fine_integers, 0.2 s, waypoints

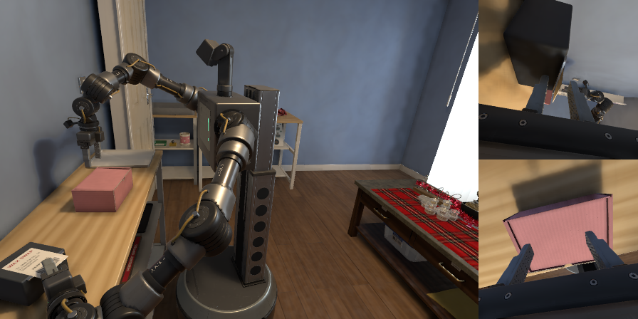R 572 -8 173, 3 -1 -100, -24 -97 0, 80. L 603 473 74, 46 -89 0, 0 0 100, 30. Base. Camera 353 1072 569, -31 -88 -36, -95 32 5
57156,-802,17300,31150,-3832,401,8034,60315,47305,7430,15383,3700,3740,3035,0,0,0

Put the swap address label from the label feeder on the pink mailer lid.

57128,-830,17286,31150,-3832,400,8034,60315,47297,7444,15402,3758,3683,35,2,0,2
